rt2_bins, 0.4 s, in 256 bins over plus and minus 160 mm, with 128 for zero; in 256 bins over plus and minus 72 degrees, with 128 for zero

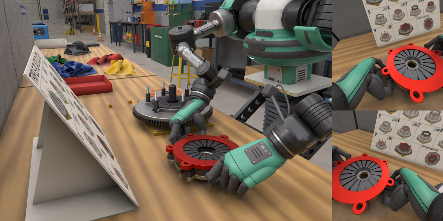R 493 231 5, 0 44 -90, 100 0 0, 10, tips 18 31 106, 17 68 109, 6 45 63, -10 43 56, -22 41 51. L 493 393 4, 1 -45 -89, -100 0 -1, 10, tips 19 -31 106, 18 -68 108, 6 -45 63, -10 -43 56, -22 -42 51. Base. Camera 796 820 342, -35 -88 -32, -93 37 -1

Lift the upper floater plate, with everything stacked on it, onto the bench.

0 128 127 130 128 128 128 218 126 114 134 126 141 133 128 128 128 128 128 128 128 128 128 129 128 129 128 128 128 218 126 141 134 126 116 133 128 128 128 128 128 128 128 128 128 128 128 128
